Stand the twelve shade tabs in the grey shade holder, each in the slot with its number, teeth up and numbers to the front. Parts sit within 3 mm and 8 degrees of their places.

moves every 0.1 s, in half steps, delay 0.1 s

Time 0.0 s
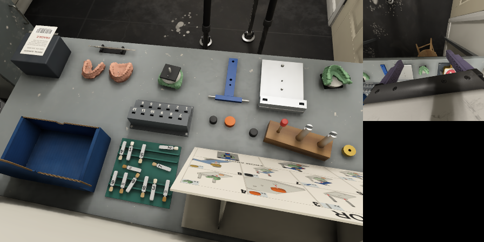C565 R601601395499600500600501503110e642556473

hold
B503498500
B510492500
B521483500
B532474500
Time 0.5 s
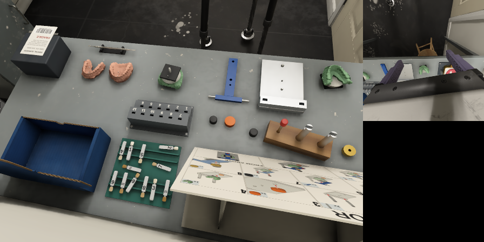C565 R598601391499600500600501503110e639556470

B540467500
B546462500
B550459500
B551459500
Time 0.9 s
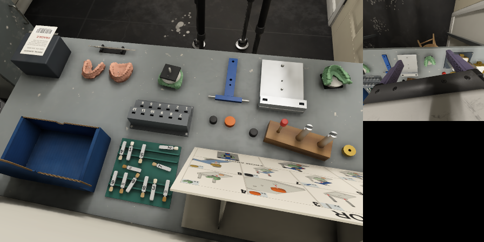C565 R584601373499600500600501503110e625556452

B549461500
B544464500
B537470500
B528477500
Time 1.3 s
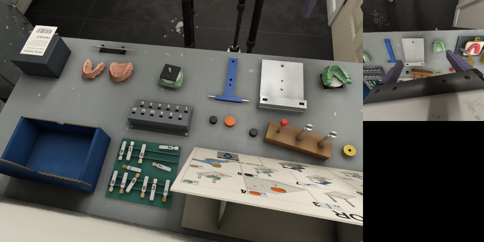C565 R569601355499600501600501503110e611556433

B518485500
hold
hold
hold
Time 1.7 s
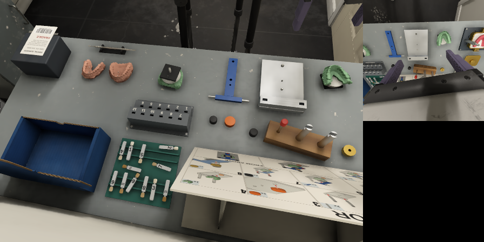C565 R566601350499600501600501503110e607556429

hold
hold
hold
hold
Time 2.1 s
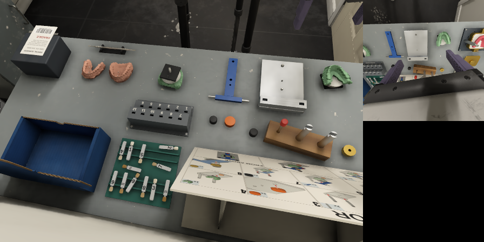C565 R566601350499600500600501503110e607556429

R498500500500500500460
R490500492500500500460
R476500484500500500460
R454500471498494500500
R433502461496486502500
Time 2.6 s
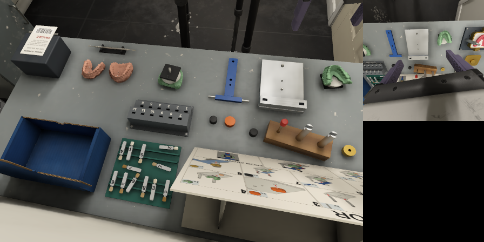C565 R563601348499600500600501503102e606555424

R423504455494476504460
R425506457492468506460
R433506461490462508466
R439506463490460510500
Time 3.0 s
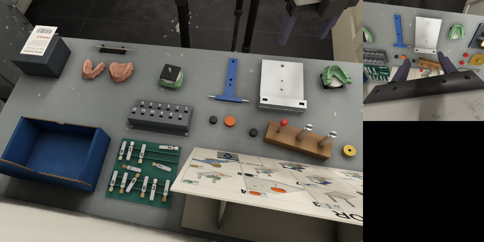C565 R549602340497600496598504521070e602553414

R441506465490462510500e489514460
R439508465490462510500e489522456
R439508465492462510500e485514458
R441508463492462510500
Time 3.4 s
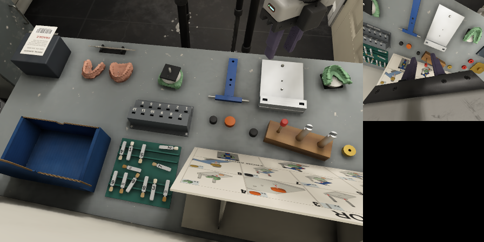C565 R537603333493599489588512546036e599555406

R441508463492462512500
R441510463492462512500
R441510465492462514500
R439510465494462514500
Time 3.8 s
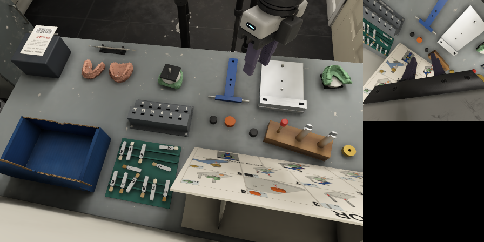C565 R525605325489598482572520566036e594554398

R441510465494462514500
R441512463494464516500
R443512463494464516500
R443512465494464516500
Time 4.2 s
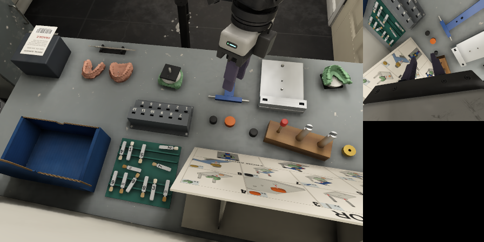C565 R513607318485596475550529581036e589553391

R443510465494464518500
R443512465496464518500
R445514465496464520500
R445514465496464518500
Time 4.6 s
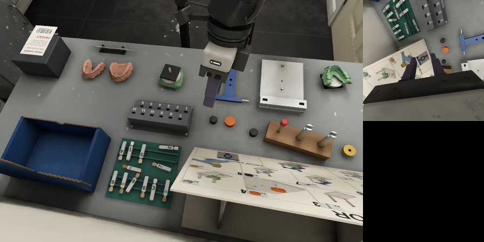C565 R502610311481593468525536590036e583554384

R447514465496464520500
R445514465496466520500
R447516467498466522500
R447516467498466522500
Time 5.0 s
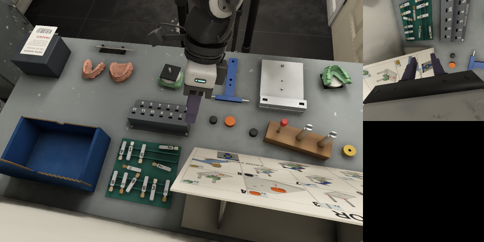C565 R491613304478590461497539592036e577556378

R451518467498466522500
R451518467498466522500
R454518469498468524500
R454518471498468524500
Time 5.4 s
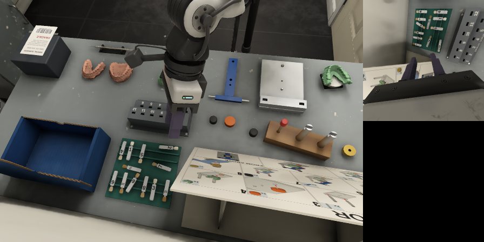C565 R481617297474586456470536588036e571559372

R456520471500468526500
R456520473500468526500
R458520471500468526500
R460522475500470526500
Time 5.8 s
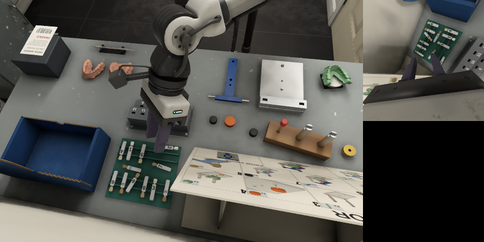C565 R472621292471581450445529578036e565564367

R464524475500470526500
R466524477500470526500
R468524476502470528500
R470528478502472528500
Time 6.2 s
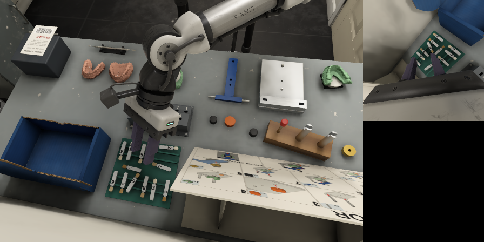C565 R464626287468576444426517565036e561571363

R474534480502474528500
R474540484500478524500
R482538486500484516500
R490532492
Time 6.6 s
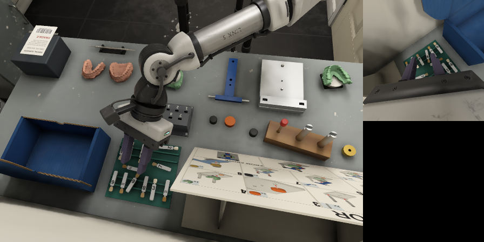C565 R459633283465571439414501551036e558581361

R496520496
hold
R500502500
hold
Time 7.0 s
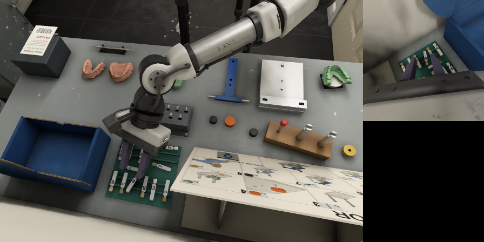C565 R458636282465571439413500550036e557582361

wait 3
R498506498500500500479
R496514494
R492524490
R492530486
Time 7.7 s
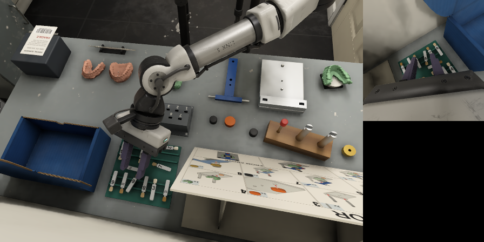C565 R458638282465571439413500550019e556584360

R492534488
R494534492
R498530496
R500522498500500502500
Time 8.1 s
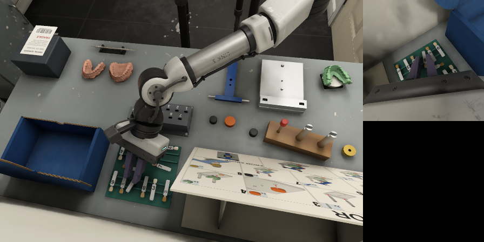C565 R456645280465571439413500550015e554588359

R500516500
R500510500
R500506500
hold
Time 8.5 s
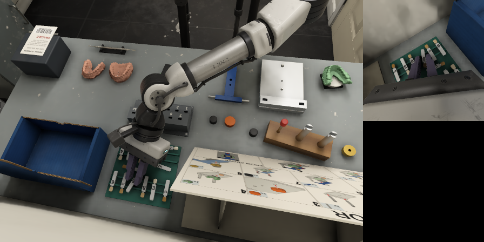C565 R456648279464571439413499550015e554590360

hold
hold
R500500500500500500485
hold
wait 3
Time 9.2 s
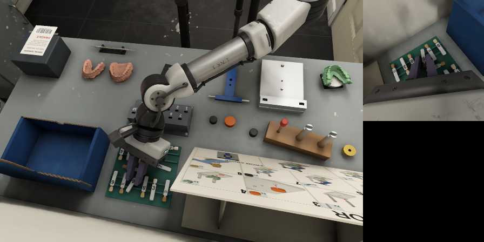C565 R456648280464571439413499550008e554590360

hold
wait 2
R500484502
R502466504500502498500
R506450516498506494500
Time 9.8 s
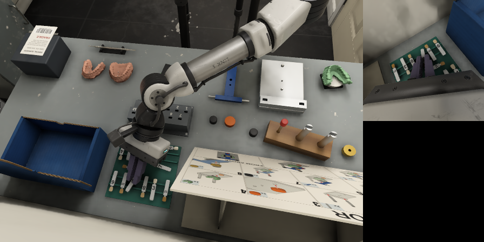C565 R456645280465571439413500550008e555588360

R510446530494510488500
R517444546490516482500e530440514
R521446558488522476500
R523458560488526472500
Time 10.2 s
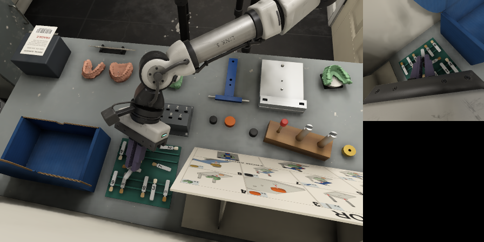C565 R459634288466571438420513558008e560577362

R521470554488526472500
R515486540488526472500
R510494524486528472500
R504498512483534464500
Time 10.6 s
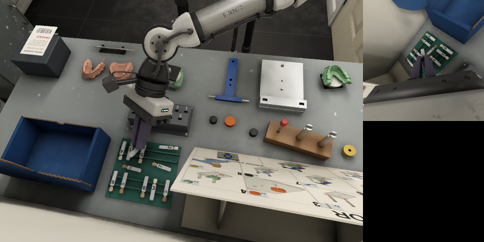C565 R463630296468571437436533570008e564568365

R504498506479542454500
R502498504475554442500
R502500504471562434500e476452502
R502500504471564430500e484480498
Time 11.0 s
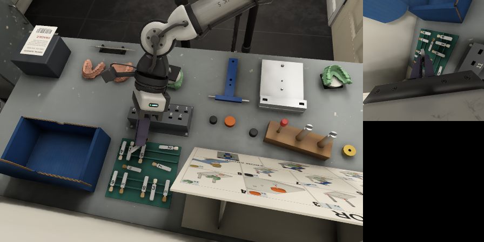C565 R463629297472571436480561577008e560558366

R504500504473566428500e492500496
R504500504473566426500e494496498
R504500504475566426500e490492498
R502500504475566426500e488496496
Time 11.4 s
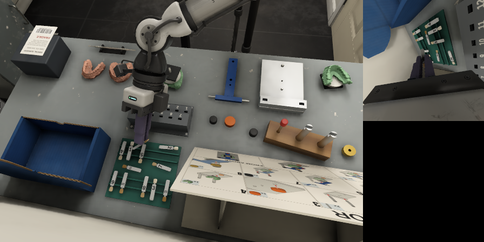C565 R464629298477571434546568557008e558557365

R504500502477566428500e496508496
R504500502479560434500e494500498
R504500504483550442500e496502498
R504498510487540454500e496496500
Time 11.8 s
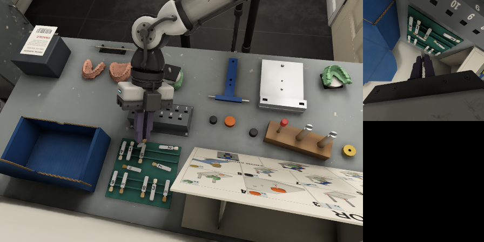C565 R465629299482571432588542520008e557557365

R506500518491530464500e502502500
R515498536494526468500e518496508
R521496554494526470500e528502512
R527494570494526470500e536500517
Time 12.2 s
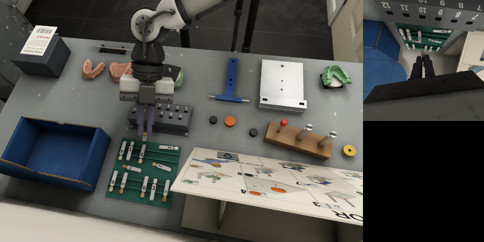C565 R467629305484571432598521499008e560557366

R529496576494524472500e534504517
R525504568496522474500e532510514
R521510552496516480500e522506510
R512514530498510488500e508504504
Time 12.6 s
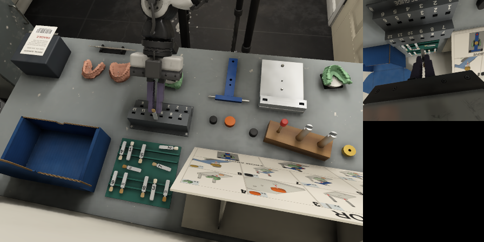C565 R472629319486571431599504483008e566558369

R506514514
R500512504
R500508500500500500500
hold
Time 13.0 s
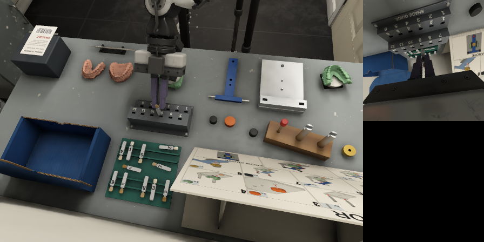C565 R473631320486571431598501481008e566559369

hold
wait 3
R500504502
R500508502502500502500
R500510502
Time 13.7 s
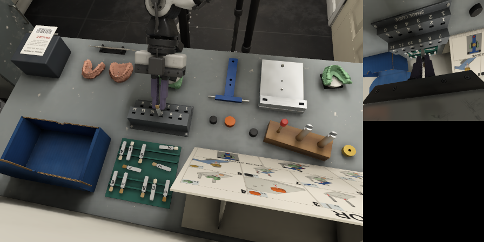C565 R473632321486571431598502481008e566560369

R502508500
R500508500
R500510500
R500514500
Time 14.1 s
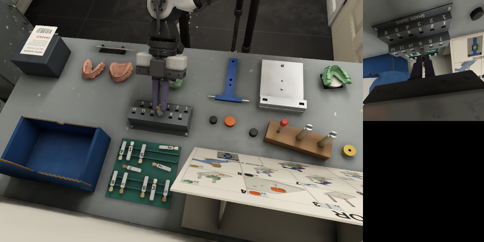C565 R473633321485571432598502481008e567561369

R500516500
R500514500
R500510500
R500506500
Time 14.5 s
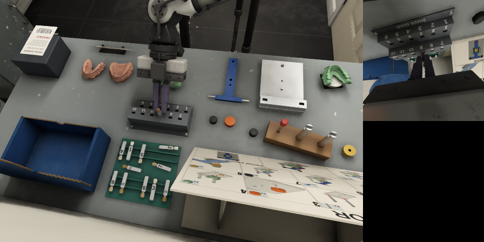C565 R473636321485571432598502481008e566562368

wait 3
R500500500500500500510
R500500500500500500504
hold
hold
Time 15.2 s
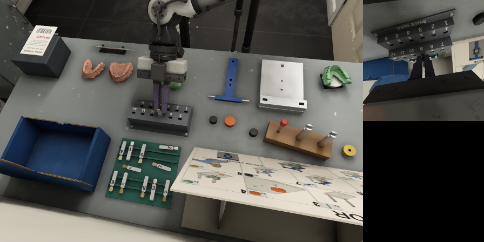C565 R473637321485571432598502481008e566563368

hold
hold
R502494504
R502484512
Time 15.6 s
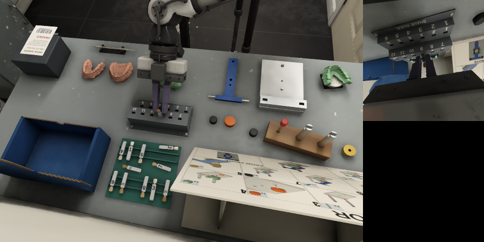C565 R473636321485571432598502481012e566562368

R498472514502496502500
R490464506502490508500
R478462488504484516500
R467462466504478522500
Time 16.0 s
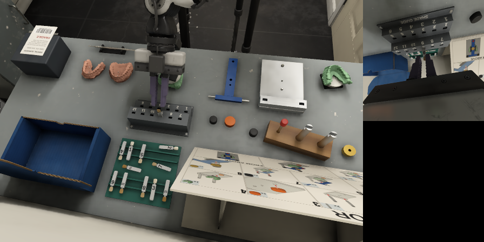C565 R472630322486572432599508488012e566560368

R461466455506474526500
R461474453506472528500
R467484460506470528500
R478492474506470528500
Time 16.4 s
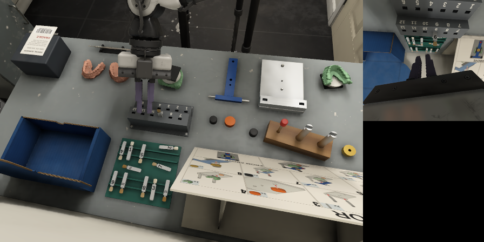C565 R464625313486572432596526507012e560564364

R488498486508466532500
R494500492511456542500
R496500496513440554500
R498502498515428566500
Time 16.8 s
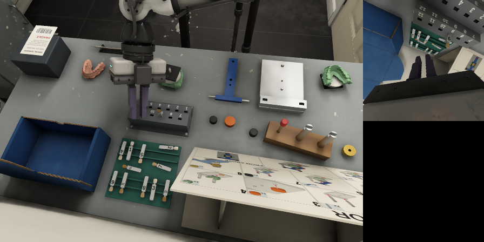C565 R463624311486574434579549538012e559572362

R498502498517420572500
R498502496517416574500
R496500498517414574500e488590496
R496500498517414574500
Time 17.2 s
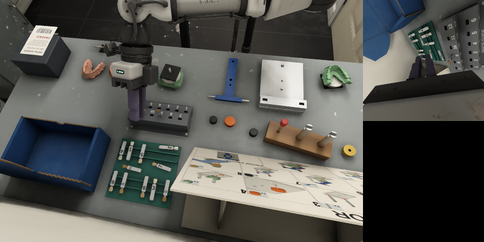C565 R462624310487575435515566573012e558588361

R496502498517414574500
R496502496515414572500
R498502498515420568500
R498502498513428560500
